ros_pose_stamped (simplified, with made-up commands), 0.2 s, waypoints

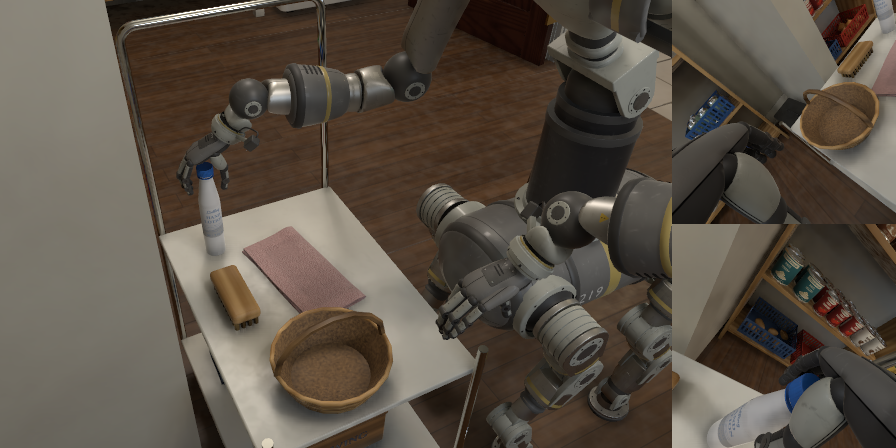R 653 -337 613, 0 0 -100, 97 -25 0, 52, tips 12 7 105, 18 72 105, 3 72 105, -11 72 102, -23 74 92. L 430 215 677, 0 0 -100, -97 26 0, 81, tips 13 10 103, 18 -89 104, 3 -90 105, -11 -90 102, -24 -88 86. Camera 902 669 1366, -36 -68 -64, -89 46 2
right_pose: {position: {x: 0.6533, y: -0.3375, z: 0.6134}, orientation: {x: 0.792, y: 0.611, z: -0.002, w: 0.000}}
right_gripper: {position: 0.0522}
right_thumb: {thumb_x: 0.0122, thumb_y: 0.0070, thumb_z: 0.1046}
right_index: {index_x: 0.0177, index_y: 0.0719, index_z: 0.1055}
right_middle: {middle_x: 0.0033, middle_y: 0.0717, middle_z: 0.1054}
right_ring: {ring_x: -0.0105, ring_y: 0.0718, ring_z: 0.1025}
right_little: {little_x: -0.0231, little_y: 0.0739, little_z: 0.0919}
left_pose: {position: {x: 0.4303, y: 0.2154, z: 0.6768}, orientation: {x: -0.610, y: 0.792, z: -0.001, w: 0.000}}
left_gripper: {position: 0.0806}
left_thumb: {thumb_x: 0.0127, thumb_y: 0.0103, thumb_z: 0.1033}
left_index: {index_x: 0.0177, index_y: -0.0890, index_z: 0.1043}
left_middle: {middle_x: 0.0034, middle_y: -0.0895, middle_z: 0.1053}
left_ring: {ring_x: -0.0105, ring_y: -0.0901, ring_z: 0.1021}
left_little: {little_x: -0.0237, little_y: -0.0879, little_z: 0.0857}

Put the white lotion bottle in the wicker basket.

right_pose: {position: {x: 0.6533, y: -0.3377, z: 0.6133}, orientation: {x: 0.789, y: 0.615, z: 0.003, w: -0.003}}
right_gripper: {position: 0.0400}
right_thumb: {thumb_x: 0.0123, thumb_y: 0.0130, thumb_z: 0.1046}
right_index: {index_x: 0.0177, index_y: 0.0645, index_z: 0.1055}
right_middle: {middle_x: 0.0033, middle_y: 0.0639, middle_z: 0.1055}
right_ring: {ring_x: -0.0105, ring_y: 0.0645, ring_z: 0.1025}
right_little: {little_x: -0.0230, little_y: 0.0668, little_z: 0.0920}
left_pose: {position: {x: 0.4303, y: 0.2155, z: 0.6768}, orientation: {x: -0.611, y: 0.791, z: 0.000, w: -0.001}}
